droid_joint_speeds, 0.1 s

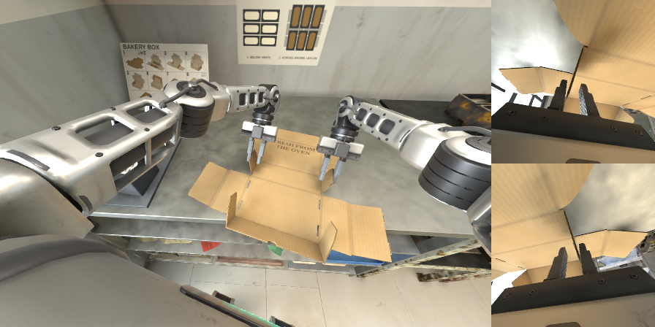R joints 79 3 -100 28 -71 106 -155, 490 -117 59, -55 1 -84, -1 -100 -1, 24. L joints 81 3 -110 27 -62 104 -157, 492 124 59, -55 0 -84, 0 -100 0, 24. Torso joints 469. Base. Head 19 49. Camera 114 26 479, 62 21 -75, 32 -95 0

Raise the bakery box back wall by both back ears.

[0.00, 0.01, 0.00, 0.03, 0.00, 0.00, 0.02, 0.78, 0.01, 0.02, 0.00, 0.04, 0.00, -0.01, 0.02, 0.78, 0.000, 0.000, 0.000, 0.00, 0.00, 0.00]
